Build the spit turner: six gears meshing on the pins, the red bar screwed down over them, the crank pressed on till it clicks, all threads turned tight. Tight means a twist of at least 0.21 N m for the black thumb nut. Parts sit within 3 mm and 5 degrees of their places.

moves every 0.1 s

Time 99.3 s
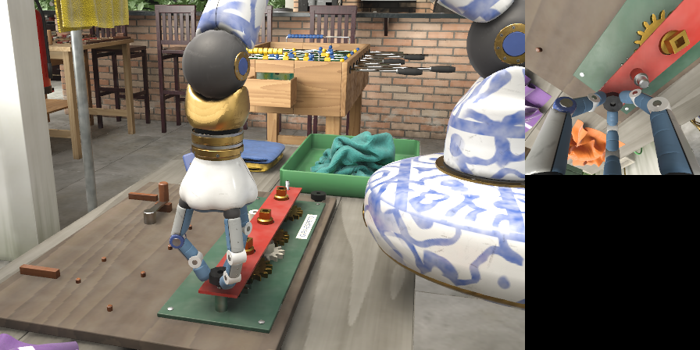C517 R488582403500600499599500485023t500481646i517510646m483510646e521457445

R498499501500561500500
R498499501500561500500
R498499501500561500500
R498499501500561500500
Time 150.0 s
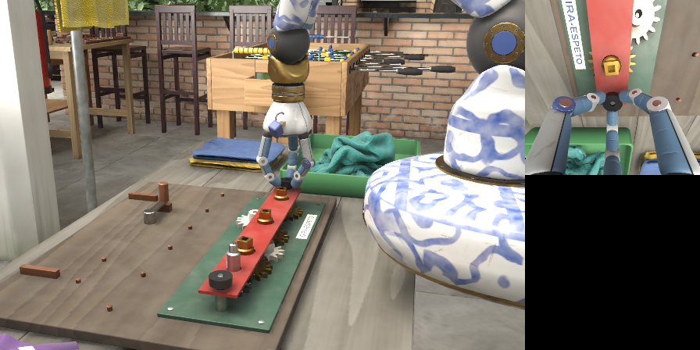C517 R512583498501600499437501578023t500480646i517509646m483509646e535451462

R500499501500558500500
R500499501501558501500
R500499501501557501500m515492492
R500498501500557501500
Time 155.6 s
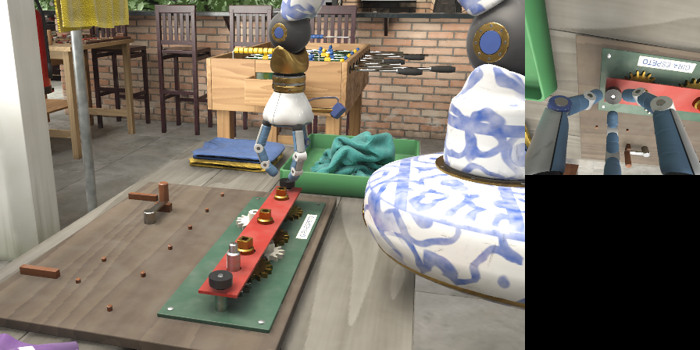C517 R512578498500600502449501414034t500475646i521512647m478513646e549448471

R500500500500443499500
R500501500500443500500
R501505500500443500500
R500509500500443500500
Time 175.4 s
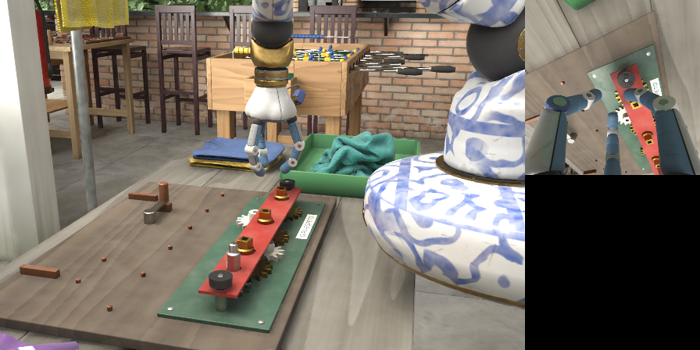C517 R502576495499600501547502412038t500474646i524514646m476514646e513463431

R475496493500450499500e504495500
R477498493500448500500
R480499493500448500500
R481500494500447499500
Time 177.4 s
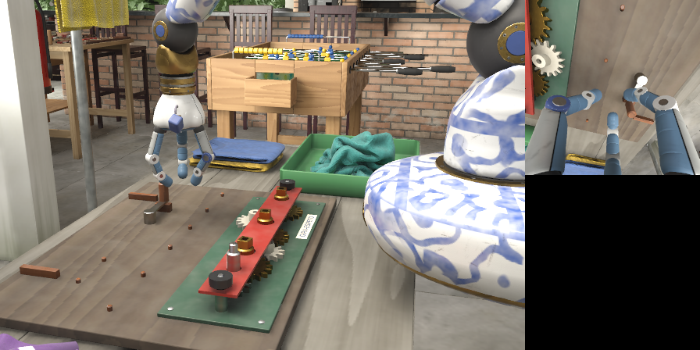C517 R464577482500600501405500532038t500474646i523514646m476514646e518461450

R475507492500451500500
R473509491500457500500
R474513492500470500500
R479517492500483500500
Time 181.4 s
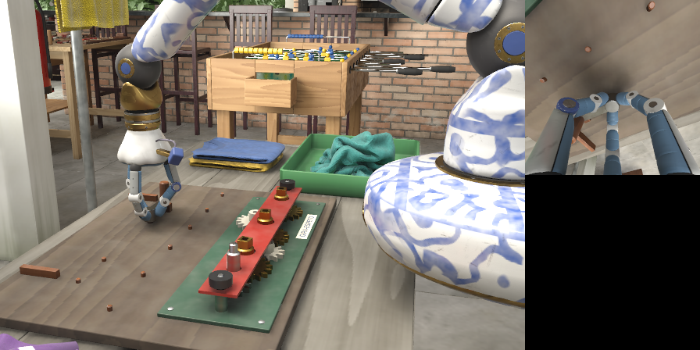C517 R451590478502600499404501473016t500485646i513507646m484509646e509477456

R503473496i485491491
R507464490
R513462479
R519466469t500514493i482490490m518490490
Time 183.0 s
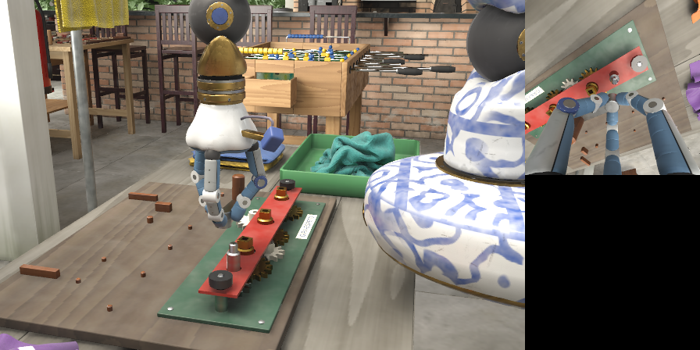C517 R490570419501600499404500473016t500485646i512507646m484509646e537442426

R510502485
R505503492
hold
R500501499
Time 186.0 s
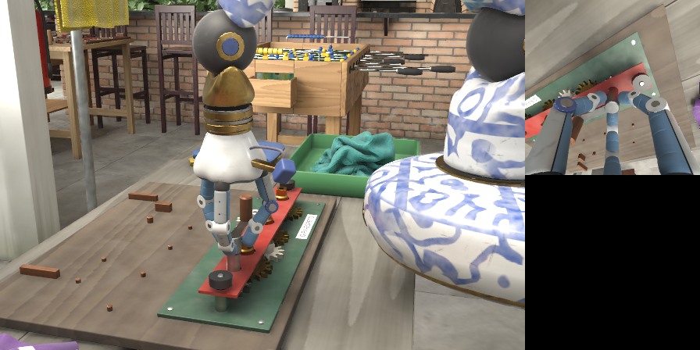C517 R492577415503600505405504470023t500481646i515509646m481511646e533445419

Rt500498500i503502500
R500497500499500501500t500498500m501500500
R500494501498500501500t500498500
R500491502497500501500m500500501
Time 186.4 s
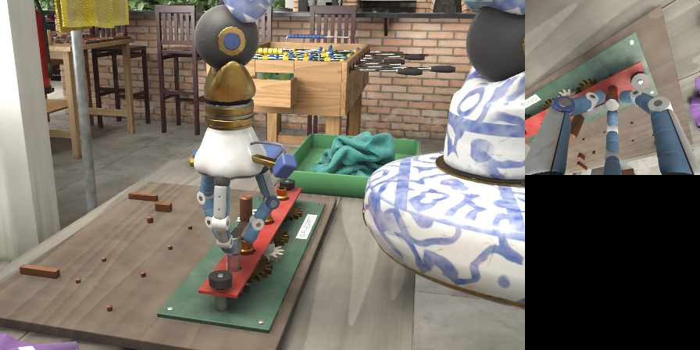C517 R492575415502600503405503470026t500479646i518510646m482511646e534444420

R500489502497500501500i501501500
R500490501497500501500
R500494500
R499497500499500500500
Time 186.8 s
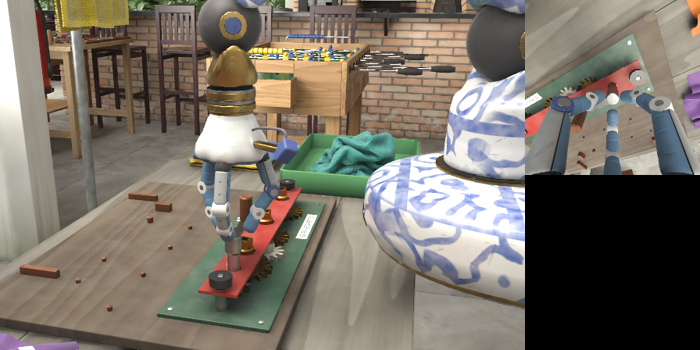C517 R492572415501600500405501470027t500479646i519511646m481511647e537442424

hold
hold
hold
Rt500504501i497498501m505497500
hold
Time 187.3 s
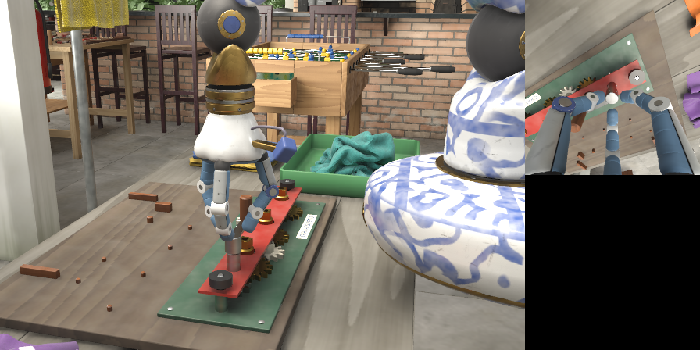C517 R492572415501600499405501470024t500480647i518510647m483510647e537442424

Rt500505500i496498500m505497499
Rt500506500i495497500m506497500
Rt500506500i495497500m505497500
Rt500505500i495497500m505497500
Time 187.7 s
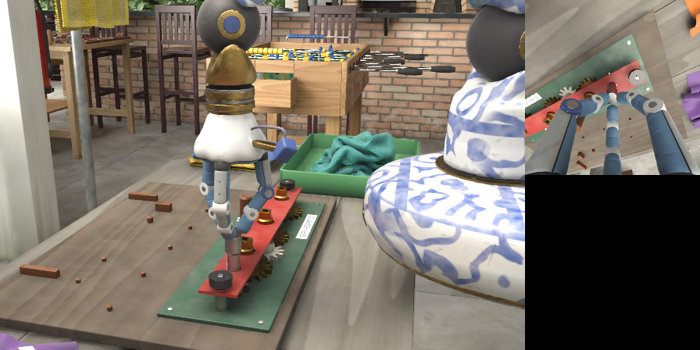C517 R492572415501600499405501470011t500487647i513507647m489506647e537442424

Rt500506500i495497500m505497500
Rt500506500i495497500m505497500
Rt500506500i495497500m505497500
Ri495497499m504497499
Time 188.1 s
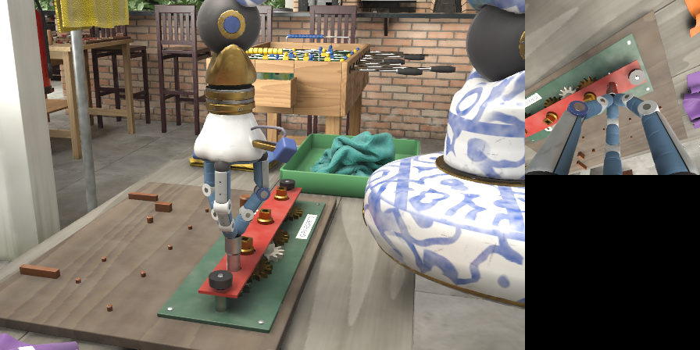C517 R492572415501600499405501470000t500493648i508505648m493504648e537442424

Rt500504498i496498498m505497497
Rt500506497i494496496m507496496
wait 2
R501501500
R501502500
R500504501
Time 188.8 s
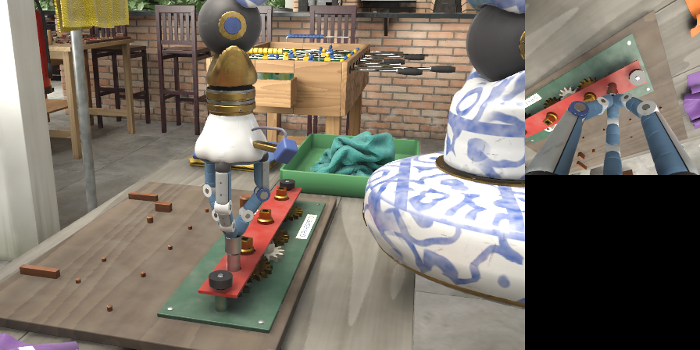C517 R492572415501600499405500470000t500494647i507504647m494504647e537442424

R500506501
R500509500t500516491i481489487m519488487
R500511500t500526482i469482473m531481472
R500513500t500531476i464479464m537478463
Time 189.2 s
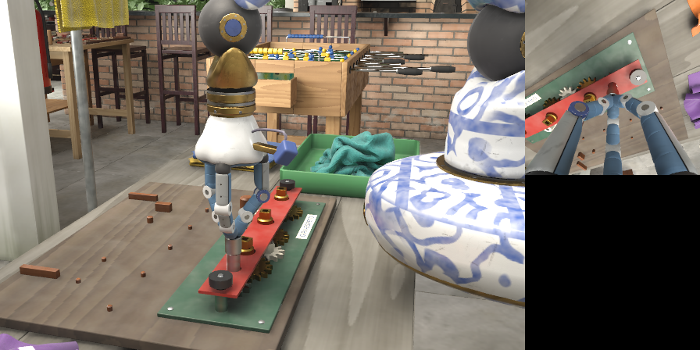C517 R492573416500600500405500470000t500495646i505504646m495504646e537442424

R500514500
R500515499
Rt500529478i466479466m535478465
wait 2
R500511499t500526481i469481470m532480469
R500507499t500509492i485491487m515490487
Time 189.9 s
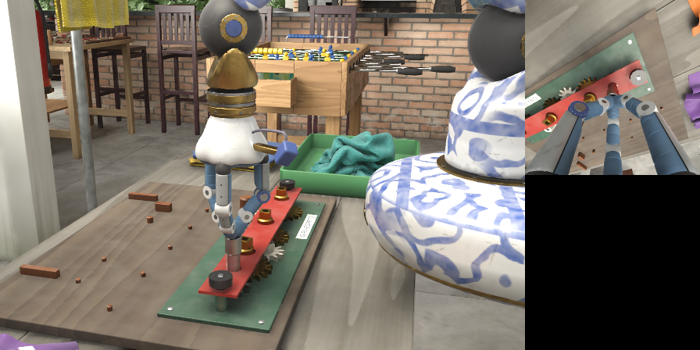C517 R492573416500600500405500470000t500496646i505504646m495504646e536443424

R500499499t500489499i507503498m493503498
R500490499t500482501i515508501m485508501
R500486500t500484502
R501489500
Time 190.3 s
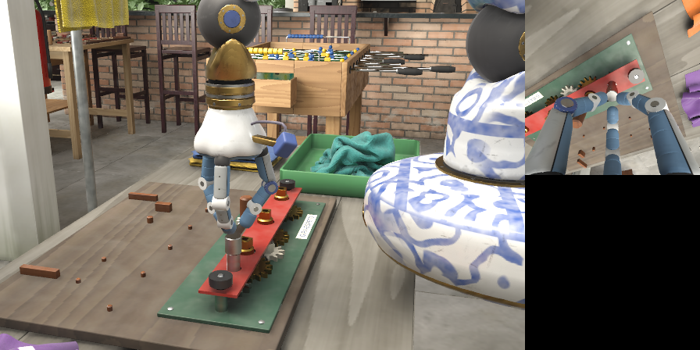C517 R492570415501600499405501470022t500480646i516509646m485509646e539441424

R500495500
R500498500m498501500
hold
hold
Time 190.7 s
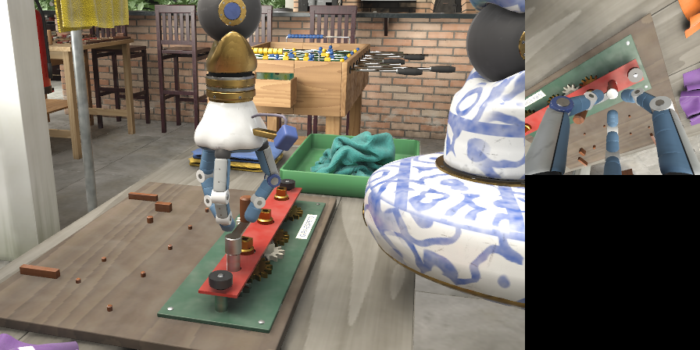C517 R492568415501600499405501470030t500477647i520511647m480512646e540440424

hold
R500493500t500495500i505503500m495503500
R500484500t500489500i509506500m490505500
R500473500t500484500i513508500m486508500
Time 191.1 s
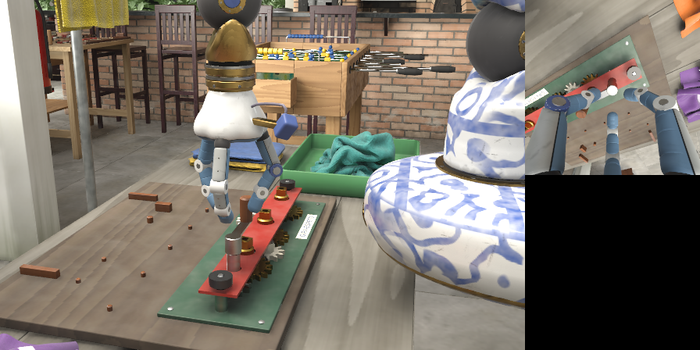C517 R492563415501600499405500470044t500469647i526515647m474515646e543439425

R500465500
R500464500i507504500
R500469500
R500478500
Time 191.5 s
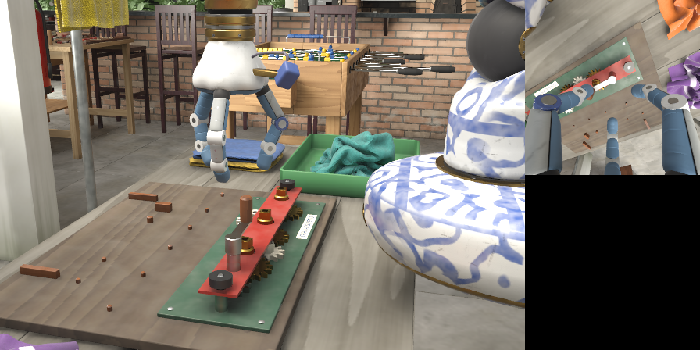C517 R492549415500600499405500470064t500460647i534520647m465520647e553435426

R500486500
hold
hold
hold
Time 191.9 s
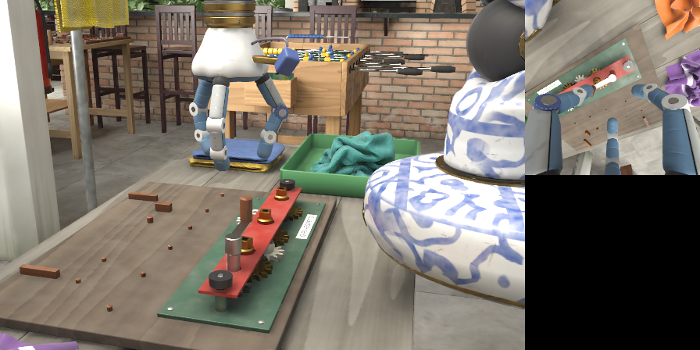C517 R492547415501600500405501470064t500460647i535520647m465520646e555434426

hold
hold
hold
hold
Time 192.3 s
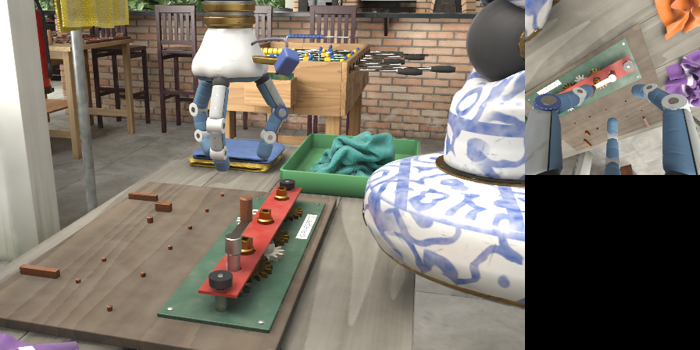C517 R492547415501600500405501470064t500460647i535520647m465520646e555434426

hold
hold
hold
hold
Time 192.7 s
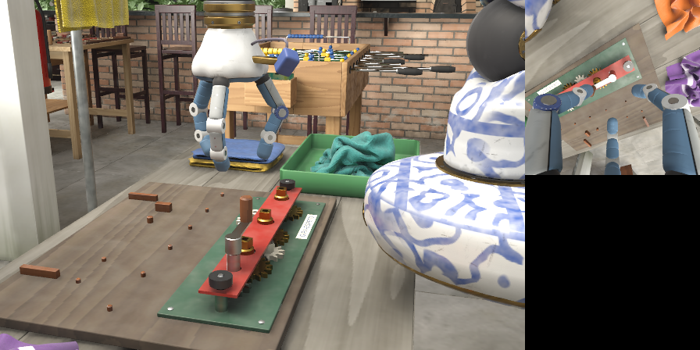C517 R492547415501600500405501470064t500460647i535520647m465520646e555434426

done
